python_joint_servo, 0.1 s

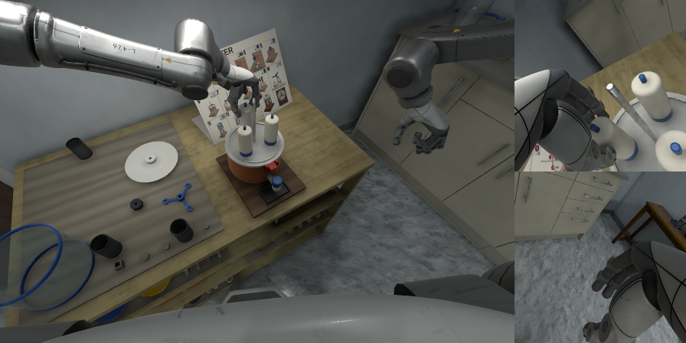R joints 90 79 -108 99 -94 96 -24, 490 -465 205, 0 0 -100, -51 -86 0, 42, tips 14 22 134, 26 79 135, 7 80 135, -11 44 71. L joints 94 44 -99 108 68 -35 45, 641 -24 233, -3 0 -100, -60 80 2, 33, tips 15 -26 134, 26 -76 135, 7 -75 135, -11 -43 69. Torso joints 779. Base. Head -6 56. Camera 128 -7 666, 56 -6 -83, -10 -100 0
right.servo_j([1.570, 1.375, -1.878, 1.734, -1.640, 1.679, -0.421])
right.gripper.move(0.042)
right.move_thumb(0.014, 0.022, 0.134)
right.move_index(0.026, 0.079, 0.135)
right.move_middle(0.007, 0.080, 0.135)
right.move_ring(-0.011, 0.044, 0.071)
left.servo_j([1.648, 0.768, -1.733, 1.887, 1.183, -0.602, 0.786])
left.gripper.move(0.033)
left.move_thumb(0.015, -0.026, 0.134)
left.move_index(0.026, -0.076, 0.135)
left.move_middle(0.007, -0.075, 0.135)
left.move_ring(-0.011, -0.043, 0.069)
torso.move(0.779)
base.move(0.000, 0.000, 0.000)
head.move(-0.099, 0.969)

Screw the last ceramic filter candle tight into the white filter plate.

right.servo_j([1.571, 1.374, -1.878, 1.734, -1.639, 1.681, -0.420])
right.move_thumb(0.014, 0.021, 0.134)
right.move_middle(0.006, 0.080, 0.135)
left.servo_j([1.676, 0.754, -1.712, 1.794, 1.635, -0.534, 0.166])
left.gripper.move(0.017)
left.move_thumb(0.016, -0.042, 0.131)
left.move_index(0.025, -0.067, 0.133)
left.move_middle(0.006, -0.067, 0.133)
left.move_ring(-0.011, -0.043, 0.066)
head.move(-0.100, 0.967)
